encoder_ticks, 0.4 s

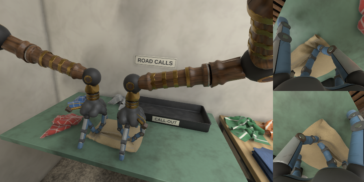R joints 36 64 -120 112 54 -75 -3, 471 -52 27, 0 0 -100, -1 100 0, 0, tips 0 -11 175, 116 0 176, -1 8 173, -115 0 177. L joints 48 67 -124 116 52 -73 -9, 473 139 30, 0 0 -100, 0 100 0, 0, tips 0 9 180, 123 0 175, 0 -10 180, -124 0 174. Torso joints 479. Base. Camera -42 -196 485, 90 22 -36, 26 -96 6
2460,2778,678,3319,2658,1199,2018,0,0,-11,175,116,0,176,-1,8,173,-115,0,177,2590,2810,634,3367,2644,1218,1949,0,0,9,180,123,0,175,0,-10,180,-124,0,174,479,0,0,2048

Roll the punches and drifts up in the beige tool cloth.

2459,2776,677,3313,2656,1203,2015,0,0,-7,173,116,0,177,0,1,169,-115,0,177,2588,2807,633,3360,2641,1222,1946,0,0,-7,171,128,0,171,0,11,167,-129,0,171,479,0,0,2048
